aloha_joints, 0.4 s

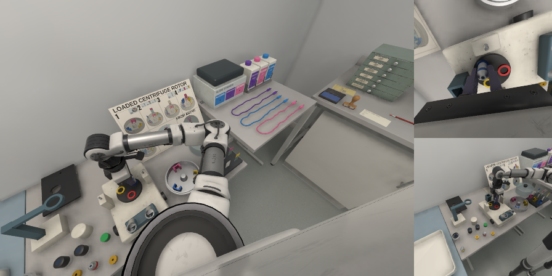R joints 32 77 -89 125 -101 98 166, 574 204 881, 0 0 -100, -96 -29 0, 22. Torso joints 662. Base. Head -17 50. Camera 243 -23 1448, 61 -19 -77, -30 -95 0
[0.554, 1.337, -1.559, 2.187, -1.756, 1.714, 2.890, 0.20, 0.662, 0.000, 0.000, 0.000, -0.302, 0.880]

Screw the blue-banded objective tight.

[0.555, 1.337, -1.559, 2.184, -1.756, 1.714, 2.883, 0.34, 0.662, 0.000, 0.000, 0.000, -0.300, 0.880]
